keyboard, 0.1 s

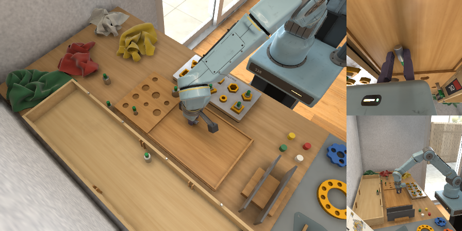R 41 714 387, 1 100 0, -61 1 -79, 22. Base. Camera 737, -3 87 50, 100 3 0

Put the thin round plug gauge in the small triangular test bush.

> z7
